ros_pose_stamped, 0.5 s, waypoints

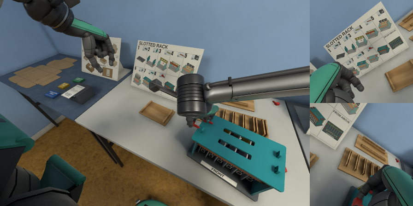R 410 59 953, 0 -1 -100, 98 -20 0, 4, tips 15 33 124, 16 58 125, 7 45 63, -10 43 56, -22 41 51. L 376 358 1125, -1 -1 -100, -100 0 1, 19, tips 15 -23 124, 15 -71 125, 7 -43 74, -10 -40 66, -21 -39 60. Base. Head 28 37. Camera 136 41 1290, 62 37 -69, 46 -88 -6
right_pose: {position: {x: 0.4104, y: 0.0592, z: 0.9526}, orientation: {x: 0.774, y: 0.633, z: -0.004, w: 0.002}}
right_gripper: {position: 0.0040}
right_thumb: {thumb_x: 0.0155, thumb_y: 0.0326, thumb_z: 0.1242}
right_index: {index_x: 0.0161, index_y: 0.0579, index_z: 0.1255}
right_middle: {middle_x: 0.0066, middle_y: 0.0454, middle_z: 0.0626}
right_ring: {ring_x: -0.0100, ring_y: 0.0428, ring_z: 0.0558}
right_little: {little_x: -0.0217, little_y: 0.0412, little_z: 0.0510}
left_pose: {position: {x: 0.3758, y: 0.3584, z: 1.1255}, orientation: {x: 0.707, y: -0.708, z: -0.002, w: 0.008}}
left_gripper: {position: 0.0190}
left_thumb: {thumb_x: 0.0151, thumb_y: -0.0231, thumb_z: 0.1242}
left_index: {index_x: 0.0148, index_y: -0.0711, index_z: 0.1251}
left_middle: {middle_x: 0.0065, middle_y: -0.0431, middle_z: 0.0740}
left_ring: {ring_x: -0.0096, ring_y: -0.0402, ring_z: 0.0657}
left_little: {little_x: -0.0213, little_y: -0.0394, little_z: 0.0595}
base: {forward: 0.0000, left: 0.0000, turn_left: 0.000}
head: {pan: 0.486, tilt: 0.642}

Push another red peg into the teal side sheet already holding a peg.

right_pose: {position: {x: 0.4119, y: 0.0545, z: 0.9470}, orientation: {x: 0.776, y: 0.631, z: -0.003, w: 0.000}}
right_gripper: {position: 0.0000}
right_thumb: {thumb_x: 0.0170, thumb_y: 0.0490, thumb_z: 0.1188}
right_index: {index_x: 0.0193, index_y: 0.0411, index_z: 0.1193}
right_middle: {middle_x: 0.0066, middle_y: 0.0454, middle_z: 0.0625}
right_ring: {ring_x: -0.0103, ring_y: 0.0422, ring_z: 0.0559}
right_little: {little_x: -0.0213, little_y: 0.0412, little_z: 0.0509}
left_pose: {position: {x: 0.3757, y: 0.3584, z: 1.1256}, orientation: {x: 0.703, y: -0.711, z: 0.000, w: 0.008}}
left_gripper: {position: 0.0192}
left_thumb: {thumb_x: 0.0152, thumb_y: -0.0240, thumb_z: 0.1240}
left_index: {index_x: 0.0150, index_y: -0.0703, index_z: 0.1255}
left_middle: {middle_x: 0.0065, middle_y: -0.0435, middle_z: 0.0737}
left_ring: {ring_x: -0.0096, ring_y: -0.0404, ring_z: 0.0657}
left_little: {little_x: -0.0214, little_y: -0.0395, little_z: 0.0596}
base: {forward: 0.0001, left: -0.0001, turn_left: 0.000}
